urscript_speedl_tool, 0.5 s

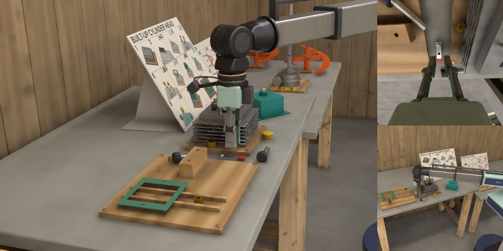R 84 406 1096, 0 100 0, 34 0 94, 19. Base. Camera 446, -1 32 95, 100 4 0

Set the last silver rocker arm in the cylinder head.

speedl(in_tool([0.001, -0.002, 0.011, 0.00, 0.00, 0.02]), a=5)
rq_move(204)
set_base([0.000, 0.000, 0.000])
